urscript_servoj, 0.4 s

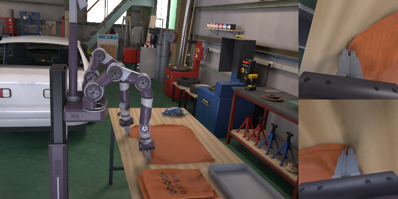R joints 9 46 49 86 1 -11 -88, 395 -241 834, 17 -3 -98, -96 20 -17, 3. L joints -5 18 93 65 -136 6 67, 333 181 835, 15 6 -99, 95 26 16, 4. Torso joints 839. Base. Camera -19 -1736 1654, 24 93 -27, 97 -23 7
servoj([0.1535, 0.7952, 0.8568, 1.5083, 0.0188, -0.1940, -1.5349]) # right
rq_move(247) # right
servoj([-0.0936, 0.3145, 1.6240, 1.1348, -2.3788, 0.1125, 1.1635]) # left
rq_move(245) # left
set_torso([0.839])
set_base([0.000, 0.000, 0.0000])

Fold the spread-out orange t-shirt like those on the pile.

servoj([0.1488, 0.8040, 0.8551, 1.4994, 0.0485, -0.1980, -1.5618]) # right
rq_move(255) # right
servoj([-0.0974, 0.3535, 1.5828, 1.1551, -2.6407, 0.1290, 1.4251]) # left
rq_move(253) # left
